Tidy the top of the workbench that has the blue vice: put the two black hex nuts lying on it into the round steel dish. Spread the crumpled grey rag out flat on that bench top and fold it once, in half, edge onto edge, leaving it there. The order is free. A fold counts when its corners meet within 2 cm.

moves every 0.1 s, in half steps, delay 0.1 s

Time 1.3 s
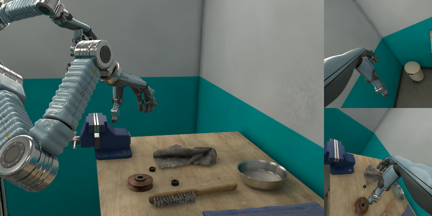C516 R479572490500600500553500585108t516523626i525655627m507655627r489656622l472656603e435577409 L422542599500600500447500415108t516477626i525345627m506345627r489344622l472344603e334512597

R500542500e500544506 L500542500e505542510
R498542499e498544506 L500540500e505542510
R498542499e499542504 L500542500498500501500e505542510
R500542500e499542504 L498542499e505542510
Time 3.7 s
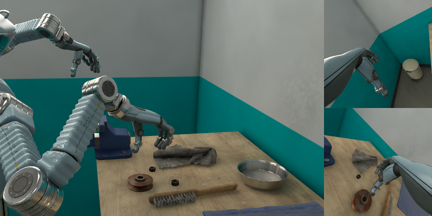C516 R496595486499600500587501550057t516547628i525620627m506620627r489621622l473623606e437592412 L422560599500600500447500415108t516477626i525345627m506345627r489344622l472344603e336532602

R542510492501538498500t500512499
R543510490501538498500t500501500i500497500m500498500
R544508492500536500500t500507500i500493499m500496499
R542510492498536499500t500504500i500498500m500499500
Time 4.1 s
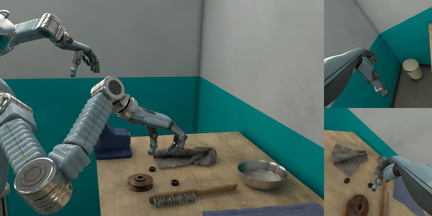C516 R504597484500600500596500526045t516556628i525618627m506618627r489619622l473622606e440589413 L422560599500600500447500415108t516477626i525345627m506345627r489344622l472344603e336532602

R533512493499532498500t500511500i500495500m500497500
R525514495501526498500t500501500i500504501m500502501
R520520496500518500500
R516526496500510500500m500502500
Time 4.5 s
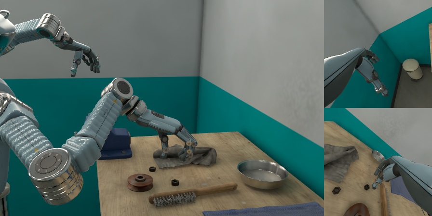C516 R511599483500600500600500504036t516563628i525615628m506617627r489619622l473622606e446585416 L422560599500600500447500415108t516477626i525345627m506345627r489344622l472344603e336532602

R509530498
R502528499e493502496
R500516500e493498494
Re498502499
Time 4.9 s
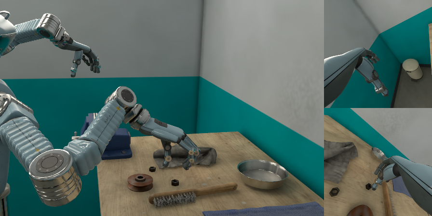C516 R513606483500600500600500501041t516561628i525618628m506618627r489619622l473622606e446585416 L422560599500600500447499415108t516477626i525345627m506345627r489344622l472344603e337533602

hold
hold
R498514499
R499526498500498500500
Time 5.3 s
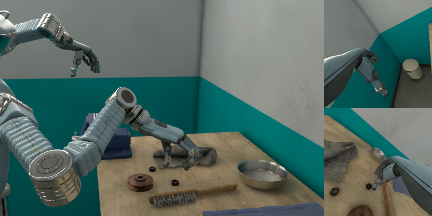C516 R513606483500600500600500501041t516561628i525618628m506618627r489619622l473622606e446586416 L422560599500600500447500415108t516477626i525345627m506345627r489344622l472344603e336532602

R499536496500496500500
R499542496500496500500
R499538498
R498530499
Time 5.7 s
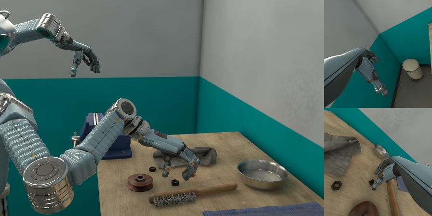C516 R513615482500600500600500504041t516561628i525618628m506618627r489619622l473622606e443589415 L422560599500600500447500415108t516477626i525345627m506345627r489344622l472344603e336532602

R498524499
R500518500
R500512500
hold
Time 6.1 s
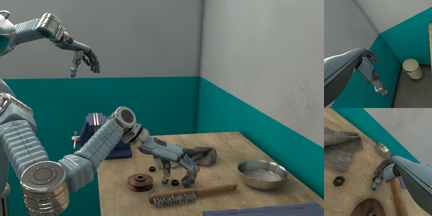C516 R513619482500600500600500504041t516561628i525617627m506618627r489619622l473622606e441592414 L422560599500600500447500415108t516477626i525345627m506345627r489344622l472344603e336532602

Ri500501500
Rt500499499
Rt500503499i500495500m500495500r500495500l500495500
hold
Rt500505499m500495500r500495500l500495500
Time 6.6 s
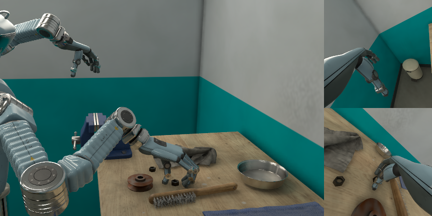C516 R513619482500600500600500504038t516562627i525616627m506616627r489617622l473619606e441592414 L422560599500600500447500415108t516477626i525345627m506345627r489344622l472344603e336532602

Rt500505499i500495500m500495500r500495500l500495500
Rt500505500i500495500m500495500r500495500l500495500
Rt500505501i500495500m500495500r500495500l500495500
Rt500504500i500495501m500495500r500495500l500495500
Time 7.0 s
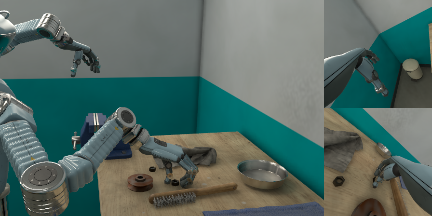C516 R513619482500600500600500504026t516568626i525611627m506610627r489610622l473613606e441592414 L422560599500600500447500415108t516477626i525345627m506345627r489344622l472344603e336532602

Rt500505500i500495501m500495500r500495500l500495500
Ri500495500m500499500r500495500l500495500
Rt500499501i500495500m500501500r500495500l500495500
Ri499500500m500500499
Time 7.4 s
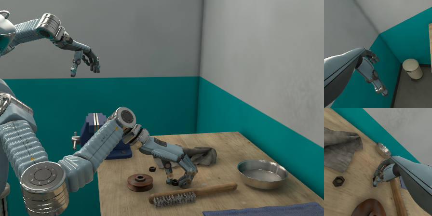C516 R513619482500600500600500504019t516572627i525607627m506607627r489604622l472606606e441592414 L422560599500600500447500415108t516477626i525345627m506345627r489344622l472344603e336532602

Rt499500500i500499500m500498500
R498504499t500504499i499498500m500497500
Rt500506498i500496499
Rm500497499
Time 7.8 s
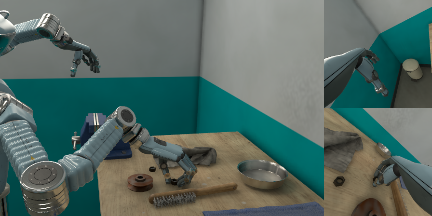C516 R513619482500600500600500504018t516571628i525606627m506606628r489602622l472604606e441592414 L422560599500600500447500415108t516477626i525345627m506345627r489344622l472344603e336532602

Rt501506498i500496499m500497499r500499500l500499500
R502502499m500496499
R502490499t501508497i499495500m500494500r500496500l500497500
R502472501499500498500l500497500e507482498
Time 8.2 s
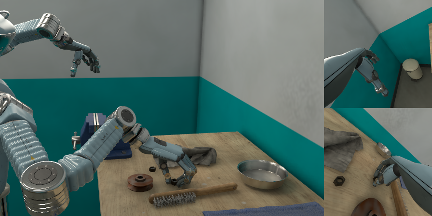C516 R513619482499600500600501504016t516573627i525604627m506606627r489601622l472604606e441592414 L422560599500600500447500415108t516477626i525345627m506345627r489344622l472344603e336532602

R502446501499498496500t500505497i500497500m500495499
R508428502t500505498
R529432507501498498500
R555450512501498496500
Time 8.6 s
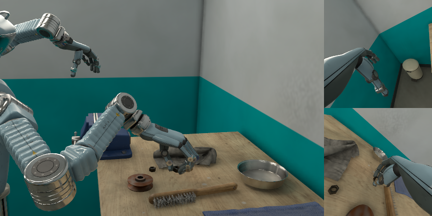C516 R515607482502600500600498505016t516573626i525604627m506605628r489598622l472601606e444587415 L422560599500600500447500415108t516477626i525345627m506345627r489344622l472344603e336532602

R578472517499500496500
R594488521499500496500
R601496524500500494500t500507498i499497500m500495499e543464538
R604500522500498494500t501507497i499496499e543462544
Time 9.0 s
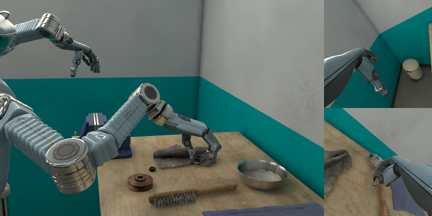C516 R536601487504600500600496505015t516573626i525604627m506605628r489598622l472601606e456579424 L422560599500600500447500415108t516477626i525345627m506345627r489344622l472344603e336532602

R604502522502498494500e541460544
R601502524502498494500e540458549
R598502523500500494500t500507498
R592500521500500494500
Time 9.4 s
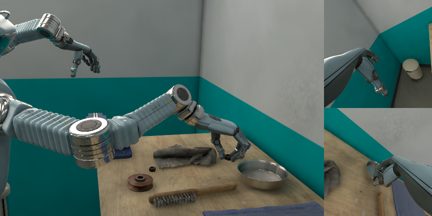C516 R559602492506600500600494507015t517573626i525604627m507605628r489598622l472601606e465568436 L422560599500600500447500415108t516477626i525345627m506345627r489344622l472344603e336532602

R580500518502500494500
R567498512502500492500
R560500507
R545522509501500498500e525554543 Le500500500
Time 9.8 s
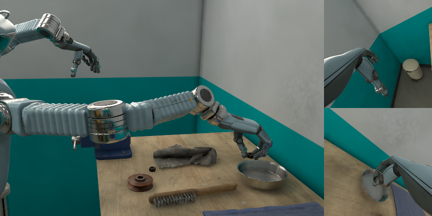C516 R574602495508600501599492507015t517573626i525604627m507605628r489598622l472601606e471564448 L422560599500600500447500415108t516477626i525345627m506345627r489344622l472344603e336532602

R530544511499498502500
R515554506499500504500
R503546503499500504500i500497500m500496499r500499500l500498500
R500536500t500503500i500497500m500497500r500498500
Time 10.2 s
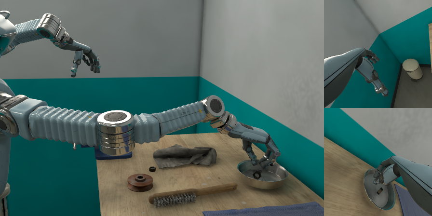C516 R579611496505600500600495507004t517580624i524600626m506601627r489598622l472601606e474574454 L422560599500600500447500415108t516477626i525345627m506345627r489344622l472344603e336532602

R498526499t499494502i500507501m500506500r500510500l500510500
R498514499500500500500t499488504i500513501m500512501r500512500l500513501
Rt500490502r500512500l501513500
Rt500492501r500508500l500507499
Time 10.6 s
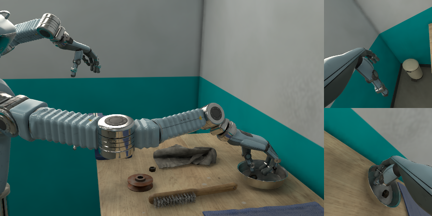C516 R578615496505600500600495507022t516571627i524610628m506610628r489608622l472612607e473575454 L422560599500600500447500415108t516477626i525345627m506345627r489344622l472344603e336532602

Rt500494500m500502500
Rt500497500
Rt500499498l500501500
Rt501501497
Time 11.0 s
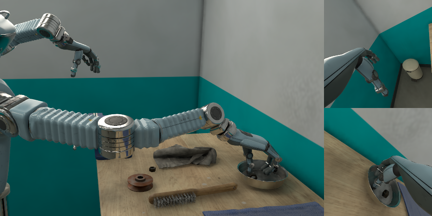C516 R578615496505600500600495507030t516565628i524611627m507612628r489612622l472615606e474575454 L422560599500600500447500415108t516477626i525345627m506345627r489344622l472344603e336532602

Rt500501499
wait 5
R498498499
hold
hold
hold
R500486500
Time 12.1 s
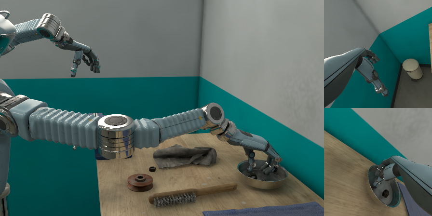C516 R578615496505600500600495507028t516567626i524611627m507612628r489612622l472615606e473575454 L422560599500600500447500415108t516477626i525345627m506345627r489344622l472344603e336532602

R498468499
R491448502
R480438503t500494501i500506500m500506500r500506500l500505500
R460446501500504500500t500493501i500507500m500507500r500507500l500506500
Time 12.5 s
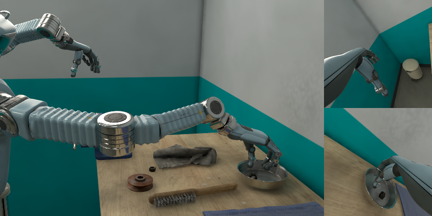C516 R578609497505600500600495507028t516567626i524611627m507612628r489612622l472615606e473572453 L422560599500600500447500415108t516477626i525345627m506345627r489344622l472344603e336532602

R437462502501510502500
R421480508499512504500r500502500e477470458
R411494511499510504500e479502458
R406498508501512504500
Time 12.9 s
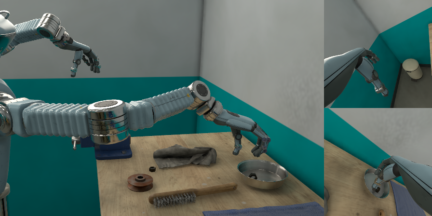C516 R563600498505600500600495500042t516560627i525618627m507618628r489619623l472621606e468564443 L422560599500600499447500415108t516477626i525345627m506345627r489344622l472344603e336532602

R400498506501512504500
R396496507501512502500
R396496507499514504500
R396496507499514504500e491498487
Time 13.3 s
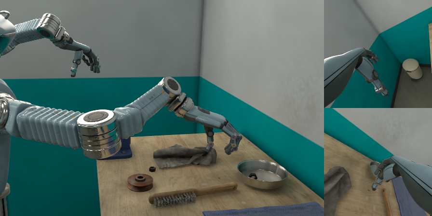C516 R541599499504600500600496491042t516560627i525618627m507618628r489619623l472621606e465569436 L422560599500600499447499415108t516477626i525345627m506345627r489344622l472344603e336532602

R395496509501514504500e494488492
R396498507500512506500e498490499
R398496507498512506500e503486505
R400496508499514504500e504468507
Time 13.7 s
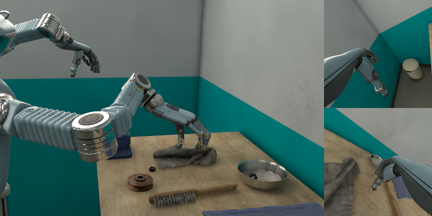C516 R518599501502600500598498481042t516560627i525618627m507618628r489619623l472621606e464567435 L422560599500600500447499415108t516477626i525345627m506345627r489344622l472344603e336532602

R402498508501514504500e504450516
R419510507500510506500e502450515
R443524504498508506500e501458511
R466532502
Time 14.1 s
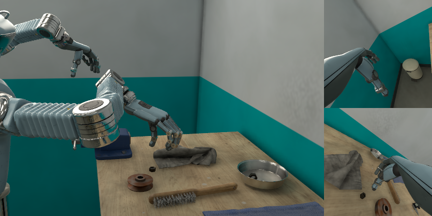C516 R500599503502600500596499473042t516560627i525618627m507618628r489619623l472621606e464560437 L422560599500600500447500415108t516477626i525345627m506345627r489344622l472344603e336532602

R483532501
R496522501
hold
hold
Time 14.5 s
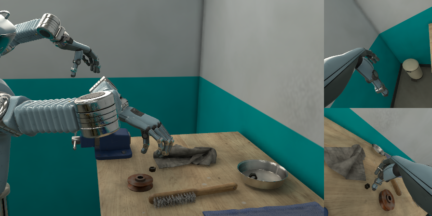C516 R496605503500600500596500471042t516560627i525618627m507618628r489619623l472621606e465556439 L422560599500600500447500415108t516477626i525345627m506345627r489344622l472344603e336532602

R498510501502502501500
R498524501500504500500
R498538501500506500500
R497544503500508500500
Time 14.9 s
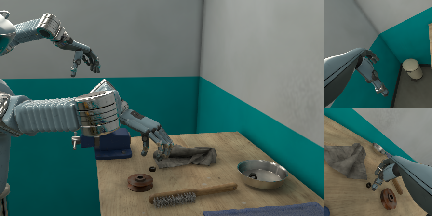C516 R496609503500600500595500469042t516560627i525618627m507618628r489619623l472621606e465554441 L422560599500600500447500415108t516477626i525345627m506345627r489344622l472344603e336532602

R498538501500506500500
R498530499
R500524500
R500518500
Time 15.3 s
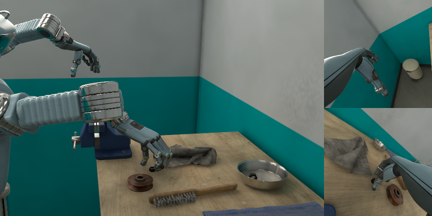C516 R495618503500600500594500466042t516560627i525618627m507618628r489619623l472621606e466550445 L422560599500600500447500415108t516477626i525345627m506345627r489344622l472344603e336532602

hold
R498502499
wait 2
Rt500505499i500495500m500495499r500495500l500495500
hold
